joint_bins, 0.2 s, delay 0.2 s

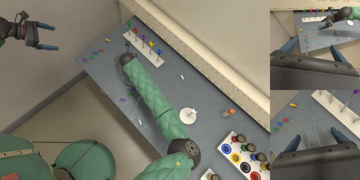R joints 62 10 -93 85 46 -46 27, 758 277 78, 32 51 -80, 85 -53 0, 104. L joints -29 36 38 141 -114 70 -14, 483 471 314, 71 -32 -63, -42 -91 -1, 110. Torso joints 793. Camera 423 -176 1006, 23 25 -94, 74 -67 0

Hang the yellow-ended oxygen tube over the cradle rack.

123 124 128 119 124 133 127 60 128 128 128 128 128 128 128 255 128
